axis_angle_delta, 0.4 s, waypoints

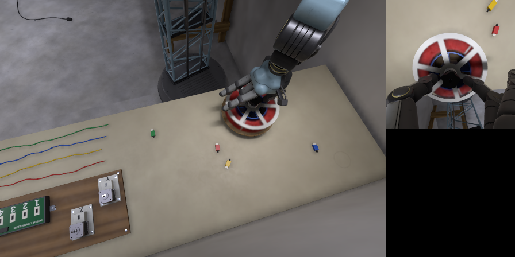R 604 -113 130, -1 -1 -100, -39 -92 1, 58, tips 0 -42 176, 30 124 157, 0 39 177, -30 122 159. Base. Camera 774 -499 726, -29 20 -94, 51 86 2

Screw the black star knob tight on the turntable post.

position: 0.1 0.0 0.1; rotation: 0.02 -0.01 1.00 10.3; gripper: 5.8; thumb: 0.0 -0.1 0.0; index: 0.0 0.0 0.0; middle: 0.0 0.0 0.0; ring: 0.0 0.4 -0.4
base: 0.0 0.0 0.0
